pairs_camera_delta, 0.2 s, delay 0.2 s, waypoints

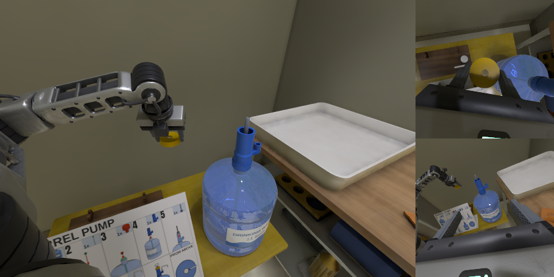R 338 85 77, -35 -19 92, 93 -9 34, 110. L -116 -4 505, -1 50 87, 100 -1 1, 62. Base. Head 34 32. Camera 1266, 0 -85 -53

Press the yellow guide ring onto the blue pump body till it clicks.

R: position x=+0 y=+0 z=+0 | L: position x=+43 y=-30 z=-14 rotation rx=+0.0 ry=+7.6 rz=+4.8 grip=-4 | base forward=+0 left=+0 turn_left=+0.0 | head pan=-0.1 tilt=+0.0
